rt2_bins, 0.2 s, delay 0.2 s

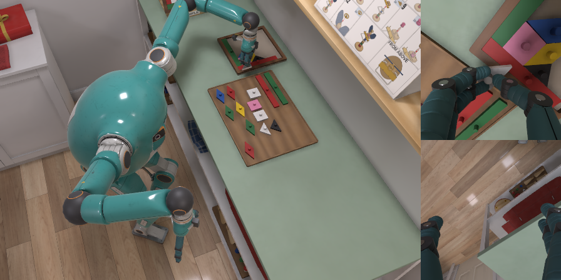R 407 -452 247, 0 0 -100, 0 100 0, 126, tips 0 -75 146, 12 74 147, -12 74 147. L 403 492 72, 0 0 -100, 28 96 0, 2, tips 0 10 145, 12 -8 147, -12 -9 146. Base. Camera 620 -884 1443, -16 54 -82, 96 26 -1

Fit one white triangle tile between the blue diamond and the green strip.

0 128 128 128 128 128 128 0 128 128 128 128 128 128 128 128 128 116 146 128 129 127 157 254 128 128 128 128 128 128 128 128 128 128 128 128
